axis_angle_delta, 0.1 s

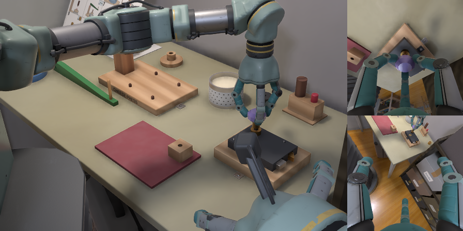R 429 -106 1062, 19 74 -65, 95 -30 -6, 142, tips 0 -82 147, 71 41 147, -71 41 147. L 576 444 841, -1 -10 -100, 94 35 -4, 38, tips 0 26 146, 23 -13 146, -23 -14 146. Base. Camera 285 -449 1448, 9 83 -55, 99 -13 -4

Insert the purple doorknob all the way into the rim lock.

right position: 0.0 0.0 0.0; rotation: 0.06 0.99 -0.08 0.1
left position: 0.0 -0.1 -0.5; gripper: 2.2; thumb: 0.0 -3.2 -1.7; index: -3.7 2.1 -2.7; middle: 3.7 2.2 -2.6
base: 0.0 0.0 0.0
